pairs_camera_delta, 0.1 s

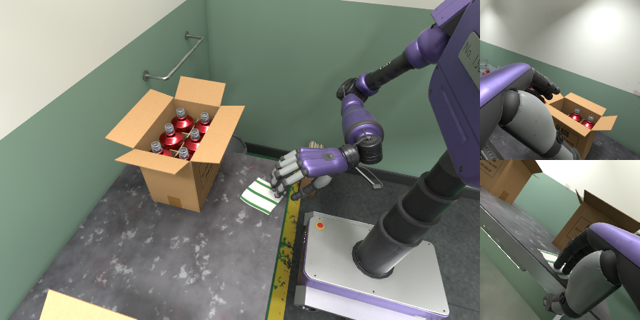R 179 127 995, -58 63 51, -79 -28 -55, 66, tips 27 35 218, 37 126 219, 7 128 219, -22 127 213, -48 128 191. L 60 312 237, -70 3 71, 69 -25 68, 168, tips 26 19 216, 37 -182 218, 7 -183 219, -22 -184 213, -49 -181 180. Camera 1610, 2 -68 -73

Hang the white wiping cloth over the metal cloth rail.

R: position x=+2 y=+0 z=-2 rotation rx=+0.0 ry=+0.1 rz=-0.1 grip=-8 thumb thumb_x=+0 thumb_y=+4 thumb_z=+0 index index_x=+0 index_y=-5 index_z=+0 middle middle_x=+0 middle_y=-5 middle_z=+0 ring ring_x=+0 ring_y=-5 ring_z=+0 little little_x=+0 little_y=-6 little_z=+0 | L: position x=+0 y=+0 z=+0 rotation rx=+0.1 ry=+0.0 rz=+0.1
